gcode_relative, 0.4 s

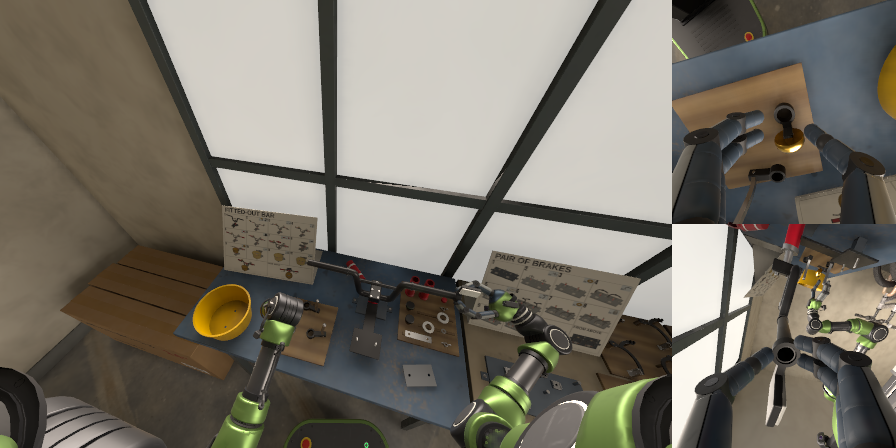R 457 -380 1015, 23 97 0, -90 21 -38, 22, tips 0 -19 145, 12 19 146, -12 21 147. L 424 193 856, 0 0 -100, 56 83 0, 44, tips 0 31 146, 12 -30 147, -12 -30 147. Base. Camera 115 -1 1652, 72 1 -69, 1 -100 0

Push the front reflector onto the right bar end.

T1 G91 G1 X2.3 Y8.9 Z-0.3 A0.0 B0.0 C0.0 S7.8
T1 M100 (thumb) 0.0 -1.1 0.8
T1 M100 (index) 0.0 -0.5 -1.1
T1 M100 (middle) 0.0 -1.5 -1.2
T2 G91 G1 X0.0 Y0.0 Z0.0 A0.0 B0.0 C0.0 S43.5
